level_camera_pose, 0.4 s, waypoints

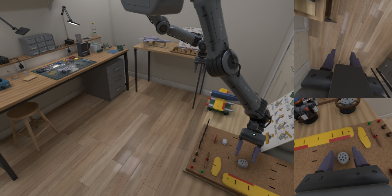R 455 633 486, -42 67 -61, -83 -2 55, 56. L 428 544 1234, 0 100 0, -92 0 40, 48. Base. Camera 1534, 1 55 84, 100 -1 0
R614658372458567439417498555056 L607636559500600500408500540048 B500500500

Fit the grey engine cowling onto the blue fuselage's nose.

R615660371458567439417499555056 L607636558500600500408500539048
